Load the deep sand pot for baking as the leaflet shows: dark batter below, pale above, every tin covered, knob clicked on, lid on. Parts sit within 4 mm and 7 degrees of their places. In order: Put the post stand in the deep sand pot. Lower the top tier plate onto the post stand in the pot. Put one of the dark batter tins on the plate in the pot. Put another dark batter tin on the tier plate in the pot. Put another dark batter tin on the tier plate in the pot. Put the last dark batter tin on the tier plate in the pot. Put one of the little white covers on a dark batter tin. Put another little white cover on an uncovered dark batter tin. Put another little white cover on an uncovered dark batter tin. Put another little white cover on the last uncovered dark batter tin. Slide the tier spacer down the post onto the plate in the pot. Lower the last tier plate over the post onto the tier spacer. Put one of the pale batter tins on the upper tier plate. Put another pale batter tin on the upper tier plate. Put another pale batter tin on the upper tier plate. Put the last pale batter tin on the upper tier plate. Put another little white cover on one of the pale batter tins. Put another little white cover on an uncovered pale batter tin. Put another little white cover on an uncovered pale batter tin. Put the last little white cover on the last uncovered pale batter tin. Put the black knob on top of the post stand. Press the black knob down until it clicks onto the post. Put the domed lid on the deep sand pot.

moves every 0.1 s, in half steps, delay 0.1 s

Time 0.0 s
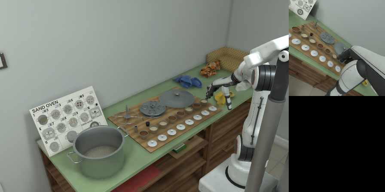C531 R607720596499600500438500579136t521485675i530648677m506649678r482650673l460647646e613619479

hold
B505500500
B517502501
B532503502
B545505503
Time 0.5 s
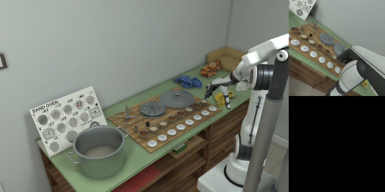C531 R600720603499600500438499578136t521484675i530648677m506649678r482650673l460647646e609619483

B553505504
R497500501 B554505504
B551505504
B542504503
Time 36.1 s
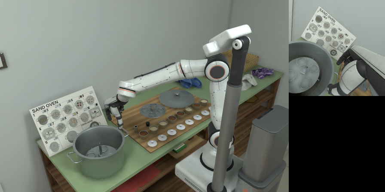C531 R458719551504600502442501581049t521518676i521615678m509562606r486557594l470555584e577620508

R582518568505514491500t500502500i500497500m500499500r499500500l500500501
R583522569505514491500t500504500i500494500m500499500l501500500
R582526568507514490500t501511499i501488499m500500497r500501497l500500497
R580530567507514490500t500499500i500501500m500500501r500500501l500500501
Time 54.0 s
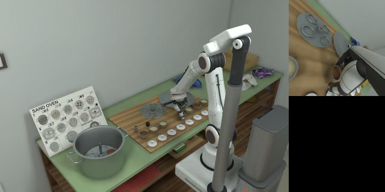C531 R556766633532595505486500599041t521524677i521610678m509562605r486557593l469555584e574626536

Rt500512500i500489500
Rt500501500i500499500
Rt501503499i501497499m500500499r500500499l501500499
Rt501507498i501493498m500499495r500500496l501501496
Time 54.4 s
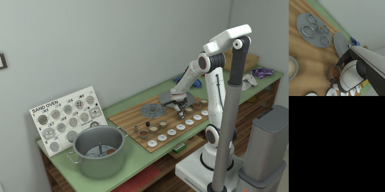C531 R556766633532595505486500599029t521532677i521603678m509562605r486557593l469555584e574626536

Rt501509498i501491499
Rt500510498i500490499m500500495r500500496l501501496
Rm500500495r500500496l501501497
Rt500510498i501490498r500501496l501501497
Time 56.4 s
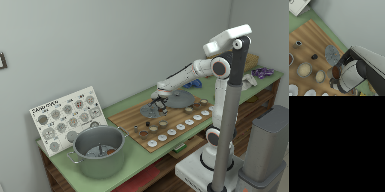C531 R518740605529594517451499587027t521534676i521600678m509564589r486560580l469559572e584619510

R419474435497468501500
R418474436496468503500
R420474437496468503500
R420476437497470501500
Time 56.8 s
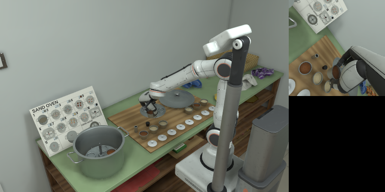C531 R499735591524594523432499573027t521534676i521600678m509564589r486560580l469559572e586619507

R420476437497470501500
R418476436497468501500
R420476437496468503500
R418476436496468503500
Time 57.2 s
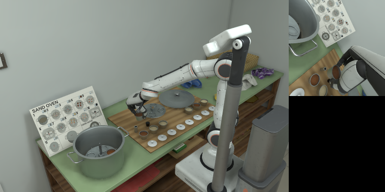C531 R482729578519594528417500556027t521534676i521600678m509564589r486560580l469559572e584619508

R418478436497470501500t499510498i502489498r499501499
R418482436497470501500
R418486436496472503500
R417490435498472504500
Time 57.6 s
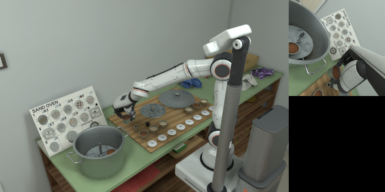C531 R463725565513594531407501536027t520534676i522600678m509564589r485561580l469559572e577620509

R417492435498474504500
R417498435499476502500
R420506437499478502500
R430526445496482503500
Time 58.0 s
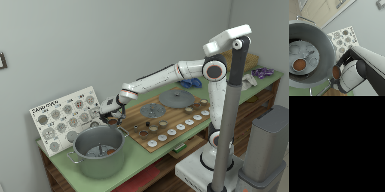C531 R445724551507594533402501519027t520534676i522600678m509564589r485561579l469559572e566622510

R440542455496488503500
R464552474
R490548490
R503528499
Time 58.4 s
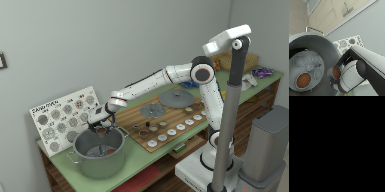C531 R434733543506594533401502512027t520534676i522600678m509564589r485561579l469559572e557625511

Rt502510499
R502500501
hold
hold
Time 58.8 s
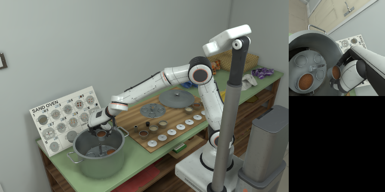C531 R434736543504595532401501512027t521534677i522600678m509564589r485561579l469559572e556625511

hold
hold
R504496500
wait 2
R502498501
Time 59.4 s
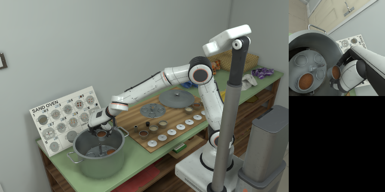C531 R434736543504595532401500512027t521534677i522600678m509564589r485561579l469559572e557625511

hold
R501506503499500502500
R498522508498498504500
R497544510496498503500
R499560506
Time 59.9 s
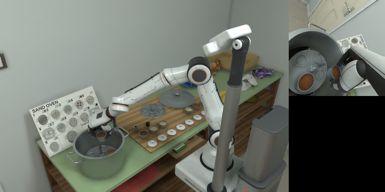C531 R433741544503595531401499511027t521534677i522600678m509564589r485561579l469559572e554626512

R502564501499500502500
R503560499
R503546499
R503530499
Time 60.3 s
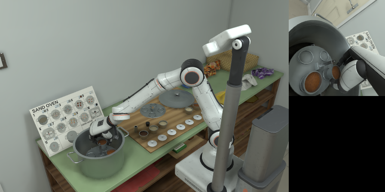C531 R433755544503595530401499511027t521534677i522600678m509564589r485561579l469559572e547629513

R503516499t500505499i500495499
Rt500501500i500499500
Rt500499500i500501500
R503498499t500498500i500501500
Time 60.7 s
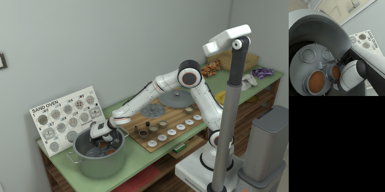C531 R433757544502595531401499511029t521533677i521601678m509564589r485561579l469559572e546630513

Rt500498500i500502500
Rt500497500i500503500
Rt500492500i500507500m500498506r500498505l501498504
Ri500505500m500497510
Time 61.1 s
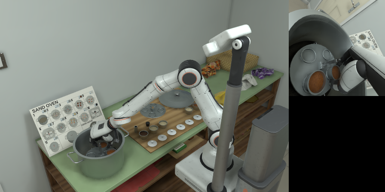C531 R433757544502595531401499511035t521529677i521606678m509564590r485560581l469558573e546630513

Rt500496500m500498512r501496506l501498508
Rm499500509r500499507l501499506
Rm499501506r500499506
Rr500501505l500500502
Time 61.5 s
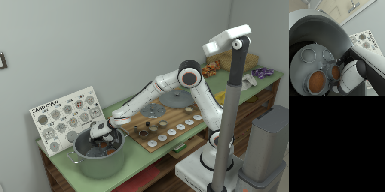C531 R433757544502595531401499511039t521524677i521608678m509562603r486557590l469556581e546630513

Rm500500502r500500503l500500502
Rr500500503l500500502
hold
R502484501l501499501
R502460501l501499501
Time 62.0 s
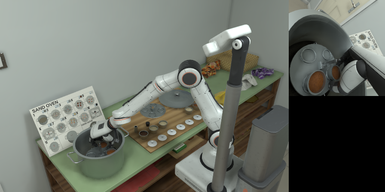C531 R433757544502595531401499511039t521524677i521609678m509562605r486557594l469556584e547630513

R502434501
R504418500
R507404504
R515398510
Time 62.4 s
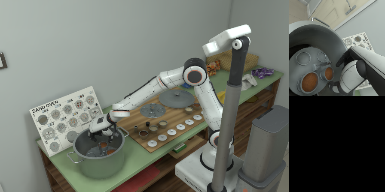C531 R434742545502595531401498511039t521524677i521609678m509562605r486557594l470555585e556625512

R537416524
R564446545
R585478561498502499500t501496500i500503500
R592492569
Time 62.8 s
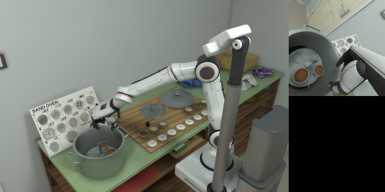C531 R443727551501595531401498511040t521524677i521609678m509562605r486557594l470555585e570621511

R590500566496502498500t500497500
R584504563i500501500
R578508557
R574508553499500497500
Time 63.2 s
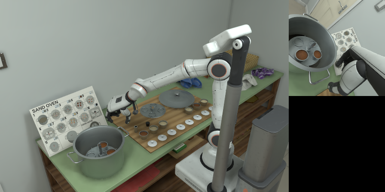C531 R461727565501596529401498511045t521521677i521612678m509562605r486557594l470555585e581620509

R567508549
R563510547498500499500
R563512547
R565512548499502497500
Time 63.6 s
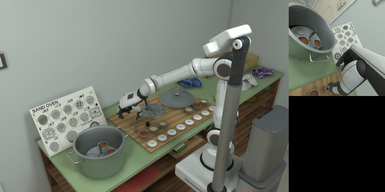C531 R475729575501596527401498511045t521521677i521612678m509562605r486557594l470555585e586619507

R565512548499502497500
R567514549499500497500
R572516552496500498500
R578518557
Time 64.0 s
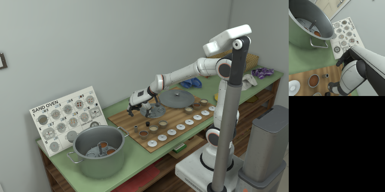C531 R492733587501597525401498511045t521521677i521612678m509562605r486557594l470555585e587619506

R583520562
R587520562497500496500
R589520563
R590520566497502496500
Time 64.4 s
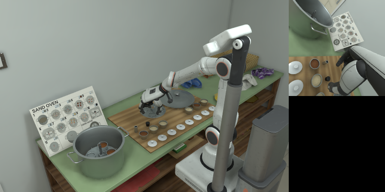C531 R507736598501597523401498511045t521521677i521612678m509562605r486557594l470555585e586619509

R590522566
R588520565497500496500
R587520562
R589522563497500496500
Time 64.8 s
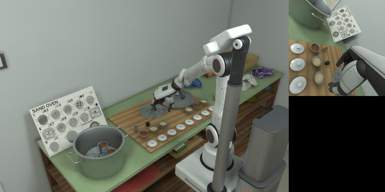C531 R527740612501598522401498511045t521521677i521612678m509562605r486557594l470555585e584620518

R589522563
R588520565496502498500
R588520565
R588520565497500496500
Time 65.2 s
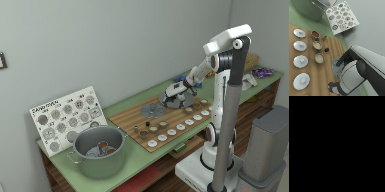C531 R548745628500598519401498512045t521521677i521612678m509562605r486557594l470555585e586623531

R588520565497500496500
R588518565
R587518562499500497500
R589520563499500497500
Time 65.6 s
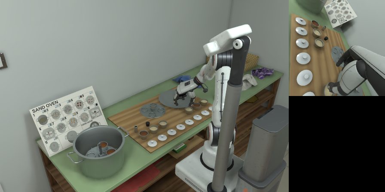C531 R565749640501598518401499512045t521521677i521612678m509562605r486557594l470555585e592629546

R584520563498502499500
R584518563498502499500
R572514552499500497500
R555510541
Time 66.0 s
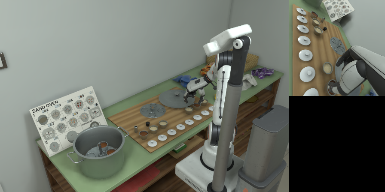C531 R584754653500599516401498512045t521521677i521612678m509562605r486557594l470555585e600637559

R533506524
R513502509
hold
hold
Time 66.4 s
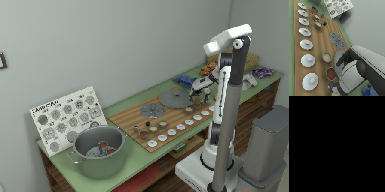C531 R590755658501599515401499512045t521521677i521612678m509562605r486557594l470555585e602640562

hold
hold
R499498497
R497498494
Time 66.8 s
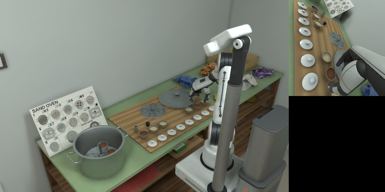C531 R590755658502599516401500512045t521521677i521612678m509562605r486557594l470555585e601640561

hold
hold
hold
R494512506498500499500
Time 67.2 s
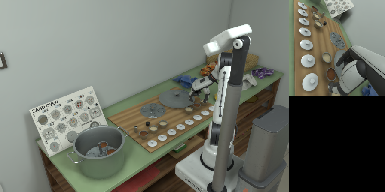C531 R590755658502599516401500512045t521521677i521612678m509562605r486557594l470555585e601639561

R490528510
R492542507
R496540503
R499532497
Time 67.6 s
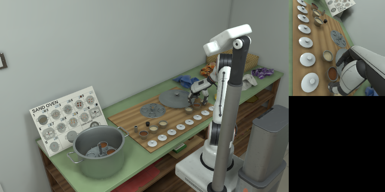C531 R588764660502599515401500512045t521521677i521612678m509562605r486557594l470555585e601643565

R499520497
R499508497
hold
R501498498
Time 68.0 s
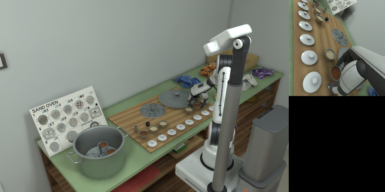C531 R588766659502599515401500512045t521521677i521612678m509562605r486557594l470555585e602644567

Rt500504500i500497500
Rt500510500i500492500
Rt500513500i500488500
Rt500512500i500488500
Rt500501500i500498500
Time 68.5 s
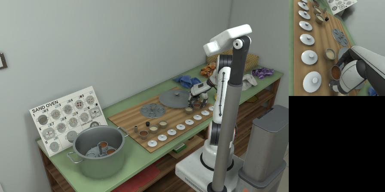C531 R588766660502599515401500512029t521532677i522602678m509562605r486557594l470555585e602644567

Rt500504499i500496499m500500498r500500498l500501498
Rt501508498i501492498m500500495r500500496l501500496
Rt501511498i501490498r500500496l501501496
Rt501511498i501489498m500500495r500500496l501501496
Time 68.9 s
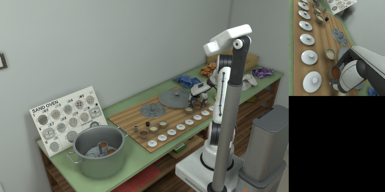C531 R588766660502599515401500512027t521533677i522601678m509562601r486557591l470556582e602644567

Rm500500496r500500496l501501496
Rm500500496r500501496
Rm500500496r500501496l500501497
Rm500500496r500501496l500501497
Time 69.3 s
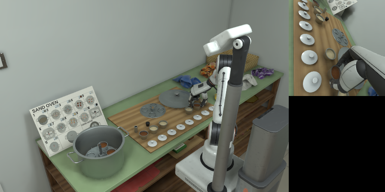C531 R588766660502599515401500512026t521534676i522601678m509562596r486557586l470557577e602644567

R499494497m500500496r500501496l500501497
R499470497m500501496r499501496l500501497
R497444496
R483424484i501489498m500502498r499502498l500501499
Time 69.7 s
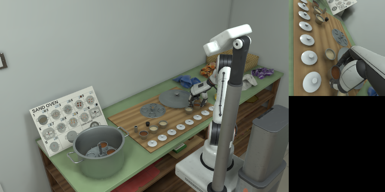C531 R588762660502599515401500512027t521534676i521601678m509563591r486558581l469559573e601642564

R468418467
R447430447
R432452432500498500500r500502499
R422468425500496500500
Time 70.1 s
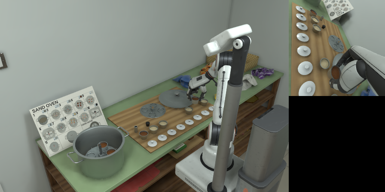C531 R580747652502599516401500512027t521534677i521600678m509564589r485560580l469559573e595632551

R420476424497496501500
R420478424497496501500
R419480423497496501500
R420478424499496502500
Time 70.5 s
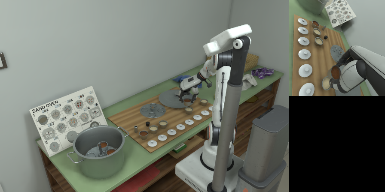C531 R562742636502599516400501509027t521534677i521600678m509564589r486561579l469559572e589625536

R422480425499494502500
R422478425
R420478424499496502500
R421478422499494502500
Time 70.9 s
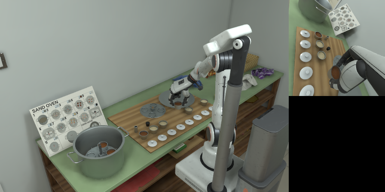C531 R545738619502599516400501506027t521534677i521600678m509564589r486561579l469559572e586621521

R421480422498494504500
R423480427498496504500
R423478427499496502500
R422478425499494502500
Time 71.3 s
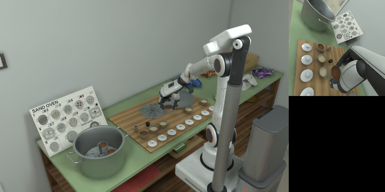C531 R528733603501599516400501503027t521534677i521600678m509564589r486561579l469559572e587619508

R420478424498494504500
R421478427498494504500
R421478427
R421478427499496502500
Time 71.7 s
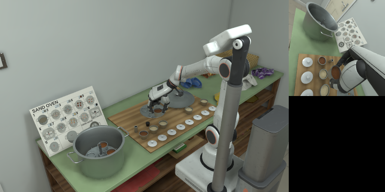C531 R510729587501599516400501499027t521534677i521600678m509564589r486561579l469559572e591620501

R423478427498494504500
R421480427500494504500
R421480427500494504500
R420482424498494504500
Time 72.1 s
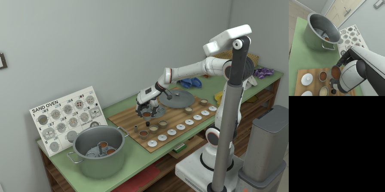C531 R491725569500599517400501495027t521534677i521600678m509564589r486561579l469559572e594620500

R421484427
R419488426498496504500
R419488426498494504500
R421492427
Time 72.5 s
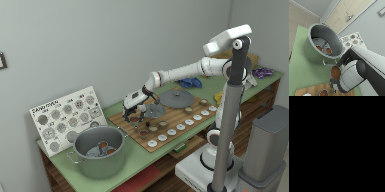C531 R473722552500599516400501492027t521534677i521600678m509564589r486561579l469559572e591619504

R419492426498496504500
R420496424498494504500
R418496425t500510498
R419498426498496504500
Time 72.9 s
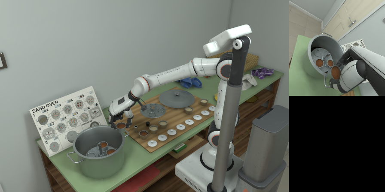C531 R456722536500599516401501489027t521534676i521600678m509564589r486561579l469559572e581620508

R418498425500496504500
R419500426501496503500
R421504427499496502500
R436530441
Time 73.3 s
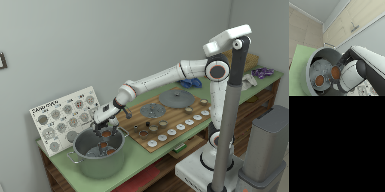C531 R440722522500599517401502487027t521534676i521600678m509564589r486561579l469559572e568622508

R454554458498498504500
R475562478
R494550494
R501530503
